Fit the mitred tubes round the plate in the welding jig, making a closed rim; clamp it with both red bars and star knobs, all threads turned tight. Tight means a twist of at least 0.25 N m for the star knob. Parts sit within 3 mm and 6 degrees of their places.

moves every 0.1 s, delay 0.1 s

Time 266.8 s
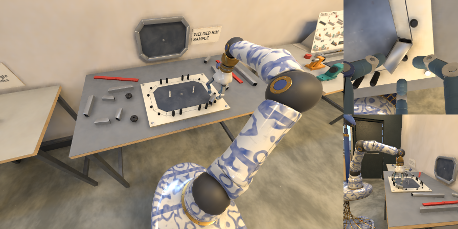C550 R557620389496600501591504458048t500465647i525516646m475516646e564550307

R539482503500468498500
R541494503500466498500i502500500m498501500
R538502503500469498500
R532507502500474498500i501500500m499500500
R521509501500483498500
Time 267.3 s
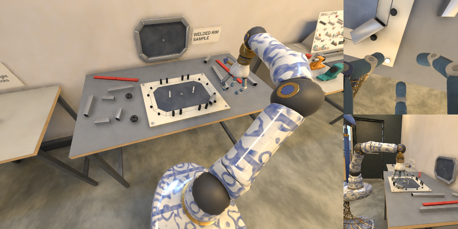C550 R576614390498600500599502512055t500464647i530518646m470518646e571556308

R510509501500491499500
R504506501
R501502500500499500500
hold
hold
R500500500
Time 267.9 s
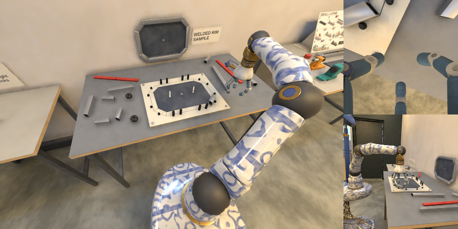C550 R581618390499600500597501525056t500464647i531518646m469518646e574559309

B504496500
B510488501
B517479502
B524470503
B529463503
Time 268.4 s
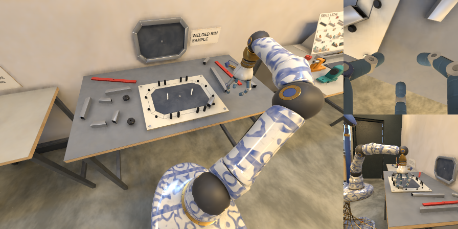C550 R581618391499600500597501524056t500464647i531518646m469518646e573559308

B534457504
B539453504
B542450505
B542448505
B542447505
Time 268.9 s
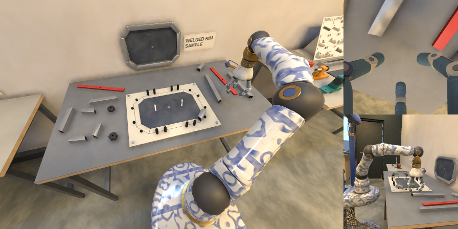C550 R581618390499600500597501524056t500464647i531518646m469518646e572559306

B542449504
B540451504
B536456504
B531461504
B526468503
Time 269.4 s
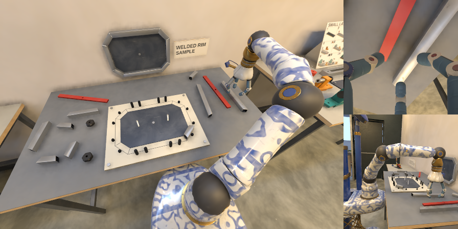C550 R581618390499600500597501524056t500464647i531518646m469518646e574559309

B520476502
B512485501
B505493501
hold
hold
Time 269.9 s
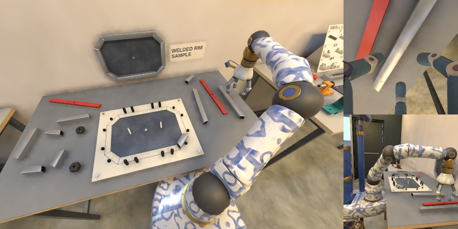C550 R581618390499600500597501524056t500464647i531518646m469518646e574559309

hold
hold
R500504499
R500509499
R501517498
